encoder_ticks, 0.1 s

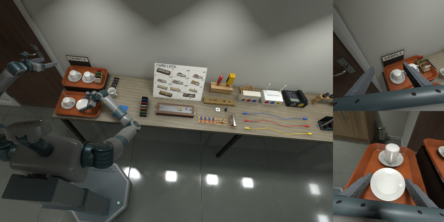R joints 42 14 -51 91 -108 66 -40, 590 133 24, 0 78 -63, 100 0 0, 110. L joints 65 55 -42 114 55 -74 -146, 734 313 342, 80 -20 -57, -25 -97 0, 94. Torso joints 701. Base. Camera -195 -528 1427, 49 -2 -87, 7 -100 6
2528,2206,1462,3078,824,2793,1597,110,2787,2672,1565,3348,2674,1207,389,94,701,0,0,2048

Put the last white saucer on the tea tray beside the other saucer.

2527,2206,1462,3080,824,2794,1599,126,2787,2672,1565,3348,2673,1208,388,94,701,0,0,2048
